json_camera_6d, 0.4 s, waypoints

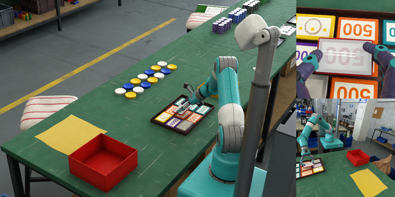R 167 44 2056, -61 46 65, 47 -46 76, 63, tips 0 -40 122, 10 30 123, -10 44 123. Camera 1973, 2 -86 -52
{"arm": {"position": [0.167, 0.044, 2.056], "rotation": [-0.643, -0.764, -0.062, 0.468, -0.455, 0.758], "gripper": 0.063, "thumb": [0.000, -0.040, 0.122], "index": [0.010, 0.030, 0.123], "middle": [-0.010, 0.044, 0.123]}}

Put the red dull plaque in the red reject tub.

{"arm": {"position": [0.064, 0.060, 1.934], "rotation": [-0.705, -0.685, -0.184, 0.273, -0.501, 0.821], "gripper": 0.048, "thumb": [0.000, -0.031, 0.122], "index": [0.010, 0.030, 0.122], "middle": [-0.010, 0.032, 0.123]}}
